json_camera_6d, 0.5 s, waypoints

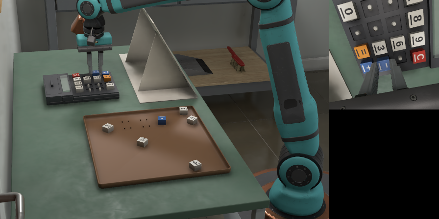R -232 -135 1841, -2 89 46, -97 10 -23, 22. Base. Camera 791, 2 -89 -46
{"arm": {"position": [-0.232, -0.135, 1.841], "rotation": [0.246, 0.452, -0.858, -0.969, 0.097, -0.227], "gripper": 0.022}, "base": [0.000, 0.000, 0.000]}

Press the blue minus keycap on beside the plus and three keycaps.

{"arm": {"position": [-0.232, -0.134, 1.841], "rotation": [0.246, 0.452, -0.858, -0.969, 0.097, -0.227], "gripper": 0.037}, "base": [0.001, 0.000, 0.000]}
